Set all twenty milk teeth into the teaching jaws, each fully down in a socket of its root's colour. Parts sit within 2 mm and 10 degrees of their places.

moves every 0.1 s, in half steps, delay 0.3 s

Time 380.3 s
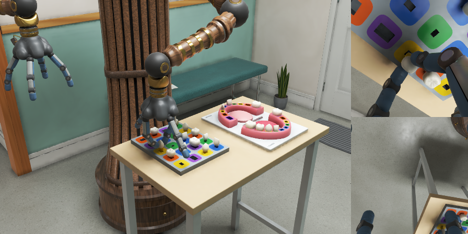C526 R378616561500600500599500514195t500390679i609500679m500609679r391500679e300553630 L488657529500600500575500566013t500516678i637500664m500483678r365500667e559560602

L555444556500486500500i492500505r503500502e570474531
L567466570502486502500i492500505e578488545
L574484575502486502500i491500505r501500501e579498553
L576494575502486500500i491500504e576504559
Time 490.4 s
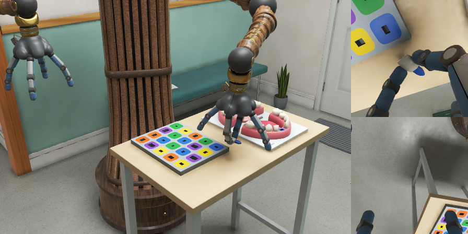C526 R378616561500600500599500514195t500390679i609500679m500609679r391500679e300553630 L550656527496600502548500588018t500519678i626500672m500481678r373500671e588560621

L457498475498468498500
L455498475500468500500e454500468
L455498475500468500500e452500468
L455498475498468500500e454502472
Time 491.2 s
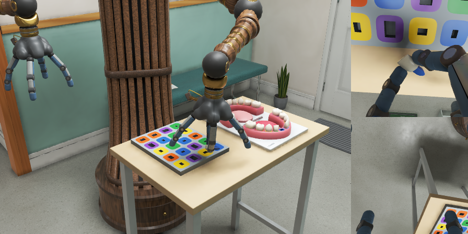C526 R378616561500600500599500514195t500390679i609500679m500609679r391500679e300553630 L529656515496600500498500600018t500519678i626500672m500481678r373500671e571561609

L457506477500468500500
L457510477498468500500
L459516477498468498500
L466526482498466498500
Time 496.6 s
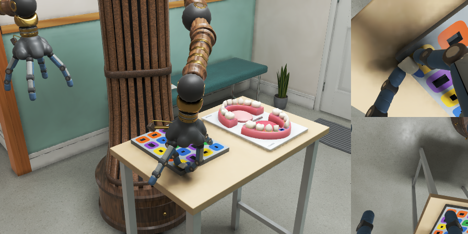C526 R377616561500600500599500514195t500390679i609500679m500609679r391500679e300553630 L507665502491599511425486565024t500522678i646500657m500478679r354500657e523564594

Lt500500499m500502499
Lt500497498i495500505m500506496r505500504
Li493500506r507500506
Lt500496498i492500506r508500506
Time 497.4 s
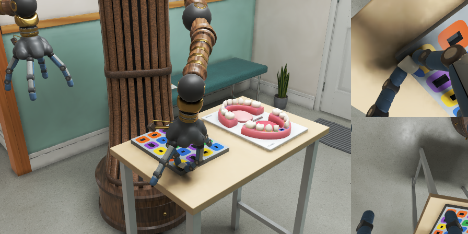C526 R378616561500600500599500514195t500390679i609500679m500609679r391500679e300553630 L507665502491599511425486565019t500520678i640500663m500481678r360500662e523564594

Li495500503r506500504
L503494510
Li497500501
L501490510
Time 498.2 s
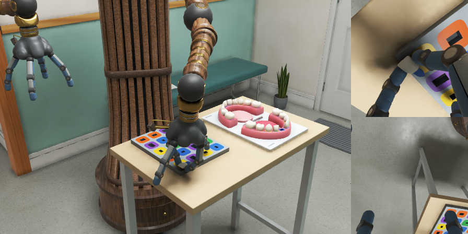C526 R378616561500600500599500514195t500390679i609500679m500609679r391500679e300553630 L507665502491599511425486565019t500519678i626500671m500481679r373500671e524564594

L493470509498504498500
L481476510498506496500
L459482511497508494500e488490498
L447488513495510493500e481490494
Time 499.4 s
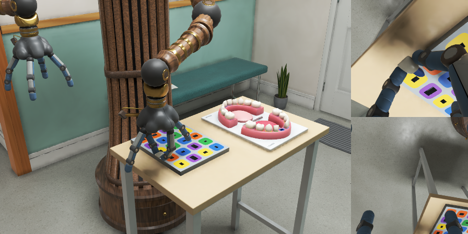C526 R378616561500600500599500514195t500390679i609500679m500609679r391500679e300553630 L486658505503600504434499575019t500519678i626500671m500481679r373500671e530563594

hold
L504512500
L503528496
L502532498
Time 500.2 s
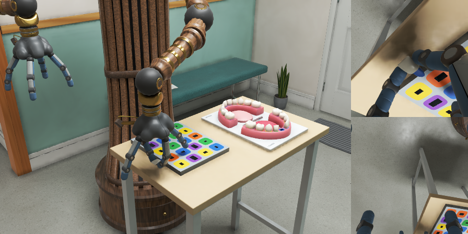C526 R378616561500600500599500514195t500390679i609500679m500609679r391500679e300553630 L485665504504600504435500576019t500519678i626500671m500481679r373500671e524565595

L512500513
L509496511
L505494507
L507486507
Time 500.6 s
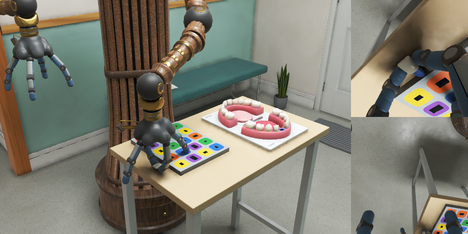C526 R378616561500600500599500514195t500390679i609500679m500609679r391500679e300553630 L487668506504600503435500576019t500519678i626500671m500481679r373500671e526567596

L507478507498500502500e516488498
L509478507496500502500
L509482509497500504500
L507486509497500504500
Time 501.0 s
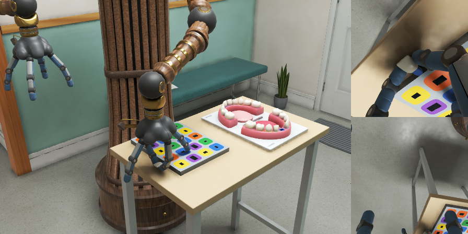C526 R377616561500600500599500514195t500390679i609500679m500609679r391500679e300553630 L487667506504600503435500576019t500519678i626500671m501481679r373500671e528567596

L509488509499500504500
L507488509
L509490509
L509490509t500497499m499505498r501500500
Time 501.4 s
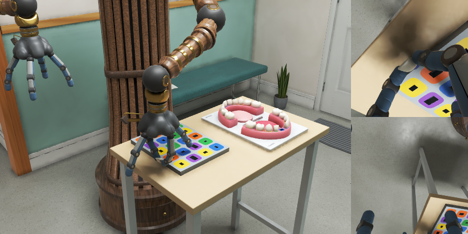C526 R378616561500600500599500514195t500390679i609500679m500609679r391500679e300553630 L489663508501600500435501576018t500519678i626500671m501481678r373500671e538566597

L511492511
L511492511
L511494511
L511494511
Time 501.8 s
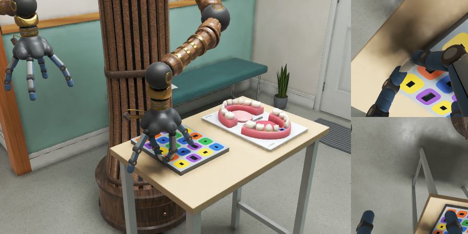C526 R378616561500600500599500514195t500390679i609500679m500609679r391500679e300553630 L490661509500600500435500576018t500519678i626500671m500481679r374500672e542566598

L511496511
L507498509
L503498506
hold
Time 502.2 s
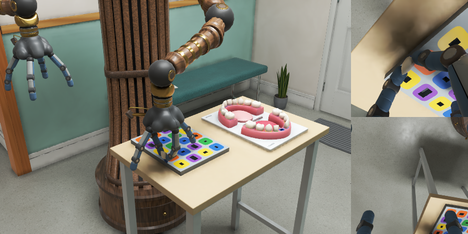C526 R378616561500600500599500514195t500390679i609500679m500609679r391500679e300553630 L492660511500600500435500576018t500519678i626500671m500482679r374500671e545566599

hold
L500490500
L498482500
L498476502
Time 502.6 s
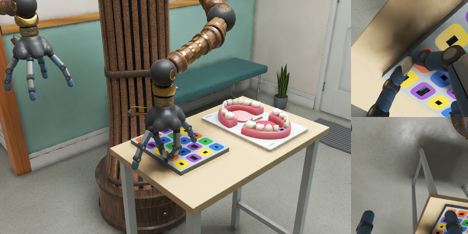C526 R378616561500600500599500514195t500390679i609500679m500609679r391500679e300553630 L493660511500600500435500576018t500519678i626500671m500482679r374500671e546566599

L505470505
L522462513500502502500e529482504
L543460523500504502500
L571472535500508502500
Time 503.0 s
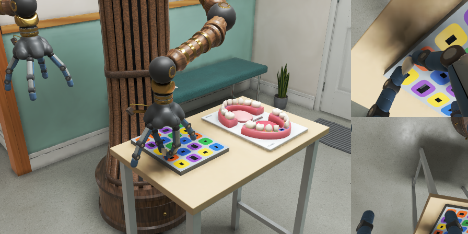C526 R378616561500600500599500514195t500390679i609500679m500609679r391500679e300553630 L493657511500600500435500576018t500519678i626500671m500482679r374500671e546565599

L589486547502508504500e584504540
L597496552504508503500e584502546
L597498552504510503500e579504549
L597500552504510503500e573508553
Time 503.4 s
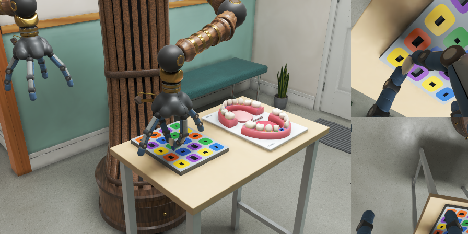C526 R378616561500600500599500514195t500390679i609500679m500609679r391500679e300553630 L504650517499600500439500579018t500519678i626500671m500482679r374500671e564563606

L595500551502508504500e567506552
L584502544502508504500e554504546
L569508538504508501500e539504537
L548514526504508501500
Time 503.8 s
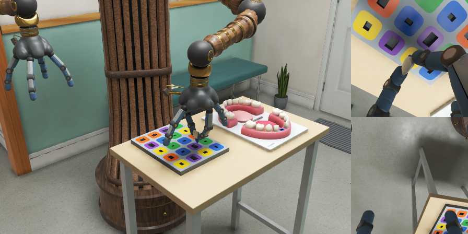C526 R378616561500600500599500514195t500390679i609500679m500609679r391500679e300553630 L525650528497600502444497583018t500519678i626500671m499482679r374500671e583563618

L528516515502506502500
L511510507t500496499m501505498
hold
hold
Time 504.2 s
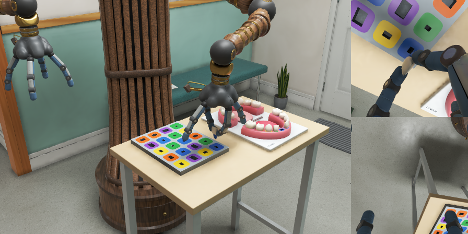C526 R378616561500600500599500514195t500390679i609500679m500609679r391500679e300553630 L538652535494600504450494586018t500519678i626500671m499482679r374500671e589565625

hold
L498510500502496500500
L496524499502494502500
L496528500500496502500
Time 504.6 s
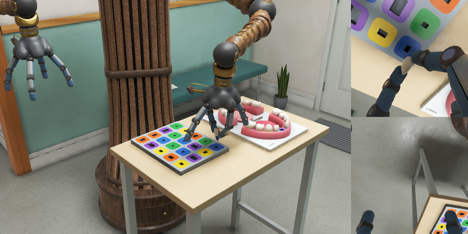C526 R378616561500600500599500514195t500390679i609500679m500609679r391500679e300553630 L539653536495600504450494586017t500518679i626500671m500481679r374500671e589565625

L500524502
L502518504
L502516504
L502516504
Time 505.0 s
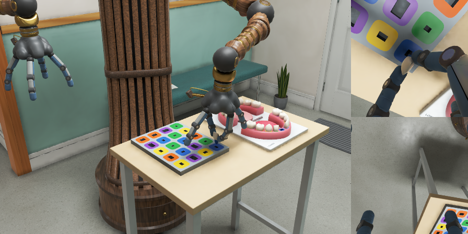C526 R378616561500600500599500514195t500390679i609500679m500609679r391500679e300553630 L538658535494600505448493585017t500518679i626500671m500481679r374500671e587569625

L502514504
L502508502e495498495
hold
hold
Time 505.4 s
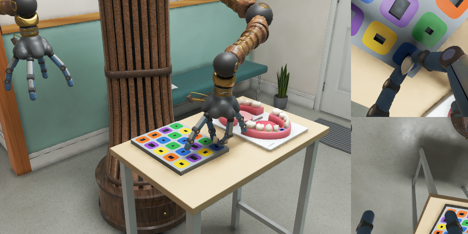C526 R378616561500600500599500514195t500390679i609500679m500609679r391500679e300553630 L538662536494600505448493585017t500518679i626500671m500481679r374500671e587571625

hold
L500494502t500498499m500503498
L500490502t500500499m500501500
L500482502t500501500m500499500
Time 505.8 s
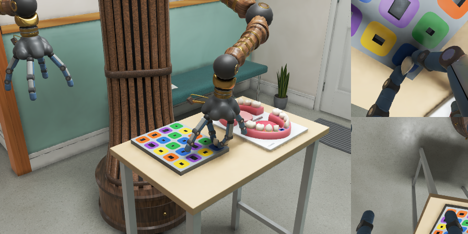C526 R378616561500600500599500514195t500390679i609500679m500609679r391500679e300553630 L538663535494600504448493585017t500518679i626500671m500481679r374500671e587570625

L500474504t500502500m500498500
L500464504t500502500m500497500
L502460502t500503500m500497500
L502474502t500503500i507500496r493500496
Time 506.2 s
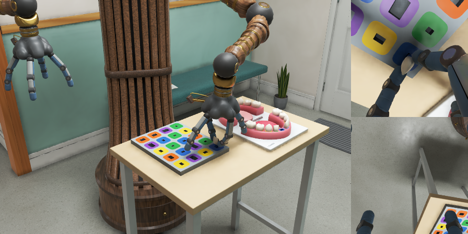C526 R378616561500600500599500514195t500390679i609500679m500609679r391500679e300553630 L538660535494600504448493585020t500519679i626500671m500480679r374500671e588568625

L502490502i512500493r488500492
Li513500492r485500490
Li512500491r488500491
Li508500493r492500494
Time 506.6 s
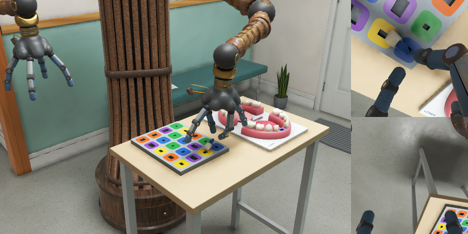C526 R378616561500600500599500514195t500390679i609500679m500609679r391500679e300553630 L538654536494600504448493585026t500523679i630500669m500477679r370500669e589566625

hold
L500498502500502500500t500497500i503500497m500504500r497500498
L500494502500510500500t500498499i501500500m500504498r500500499
L500490502498520500500t500496498i494500505m500507497r504500503
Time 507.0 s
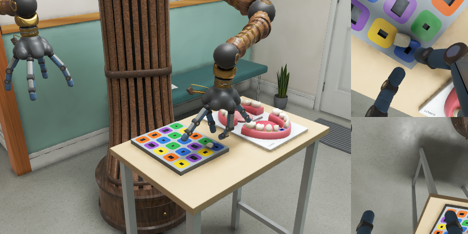C526 R378616561500600500599500514195t500390679i609500679m500609679r391500679e300553630 L538654535494600505448493585027t500523679i643500661m500477679r357500660e589566625

L500488502498528500500t500499500i501500500m500502499r499500499e497484488
L500486502498534498500t500497499i498500502m500504498r498500498e496480486
L500486502498536498500i494500505m500503499r499500499e497482488
L500488504500536498500t500500501i502500498m500498502r495500495
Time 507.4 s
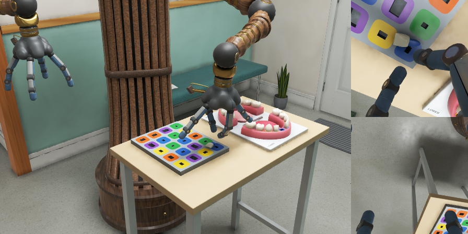C526 R378616561500600500599500514195t500390679i609500679m500609679r391500679e300553630 L538653535494600505455493589020t500520678i644500659m500481678r359500662e589566625

L500488504500536498500t500500501i502500498m499500500r495500495
L500488502498536500500t500498500i497500502m500502499r497500498
L500486500498534500500t500500501i503500497m500498501r495500496
L500486502498534498500t500501501
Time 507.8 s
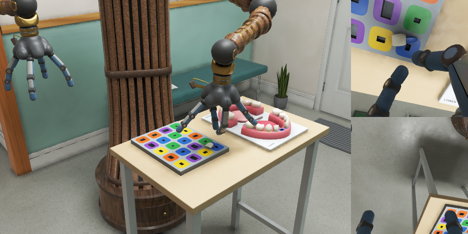C526 R378616561500600500599500514195t500390679i609500679m500609679r391500679e300553630 L538650535497600505480495598015t500518677i640500662m500484677r362500664e589561623

L498490502498536498500i505500496r495500495
L498494502498534500500e497488492
L498502502498534500500r497500497
L500508502498536500500r495500496
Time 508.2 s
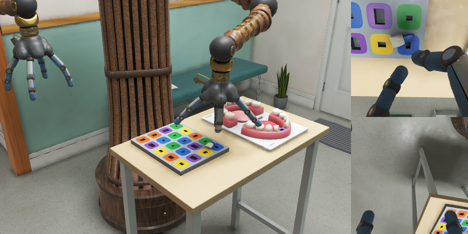C526 R378616561500600500599500514195t500390679i609500679m500609679r391500679e300553630 L538647535499600504511496599017t500519679i645500658m500482678r357500660e590559623

L500510502498536500500
L502508502498534500500r497500497
L500508502498534500500e495496495
L500510502498534500500e495496495
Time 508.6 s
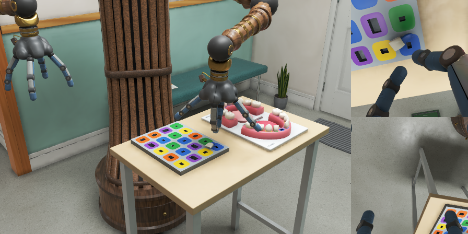C526 R378616561500600500599500514195t500390679i609500679m500609679r391500679e300553630 L538649535500600503538498593018t500519679i646500657m500481679r355500659e590558622

L500510502498534500500e496500497
L502510502498534500500e498502500
L502510504498530500500e498502498
L500508504498522500500
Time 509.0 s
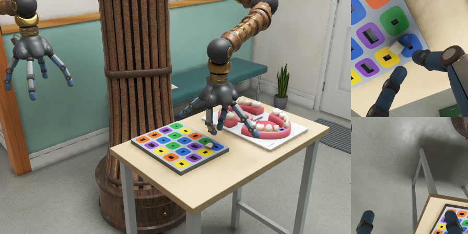C526 R378616561500600500599500514195t500390679i609500679m500609679r391500679e300553630 L538651535500600501561499579018t500519679i646500657m500481679r354500657e590557622

L500504502498512500500
hold
hold
L500498502500500500500
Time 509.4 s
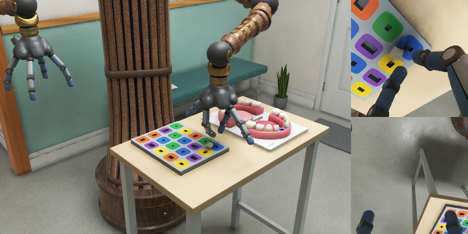C526 R378616561500600500599500514195t500390679i609500679m500609679r391500679e300553630 L538653535500600500576500565018t500519679i646500657m500481679r354500657e590557623

L498498502500508500500t500506500m500494500
L496498502500520502500
L494500503500528502500
L494500501500532500500
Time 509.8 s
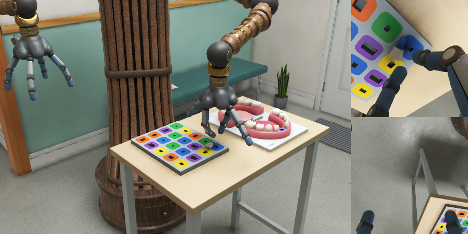C526 R378616561500600500599500514195t500390679i609500679m500609679r391500679e300553630 L538653535500600500577500564019t500519679i646500657m500481679r354500657e590557623

L494498501500534500500
L496498502500536500500e490490487
L496498502500536500500
L496498502500534500500
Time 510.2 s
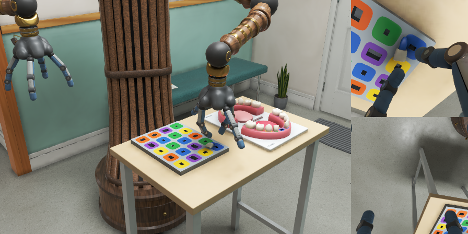C526 R378616561500600500599500514195t500390679i609500679m500609679r391500679e300553630 L536653535500600500589500545030t500525679i646500657m500475679r354500657e590557622

L494498503500534500500
L494498501500534500500
L496498500500534500500
L496498502500534500500
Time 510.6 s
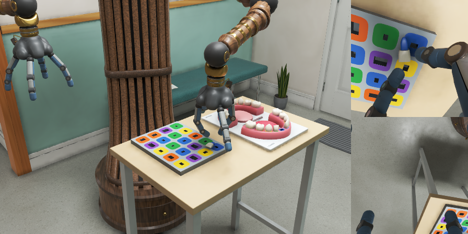C526 R378616561500600500599500514195t500390679i609500679m500609679r391500679e300553630 L535653535500600500598500519030t500525679i646500657m500475679r354500657e589555621

L494500503500534500500e491492489
L494500501500534500500
L496498500500534500500
L494502503502534500500
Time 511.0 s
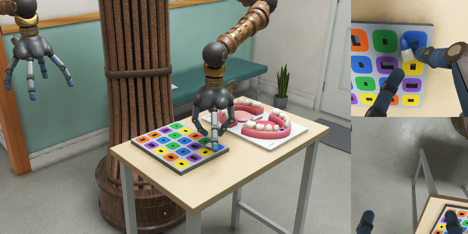C526 R378616561500600500599500514195t500390679i609500679m500609679r391500679e300553630 L534653535500600501599500489030t500525679i646500657m500475679r354500657e588554619

L496502502500536500500
L496502502500534500500
L498502502500528500500e491494489
L498504502500522500500
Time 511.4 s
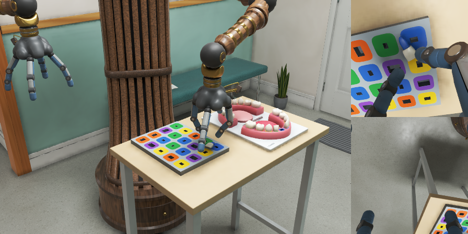C526 R378616561500600500599500514195t500390679i609500679m500609679r391500679e300553630 L532654535501600502594500466030t500525679i646500657m500475679r354500657e587553618

L500502502500514500500
hold
hold
L502510502500498500500
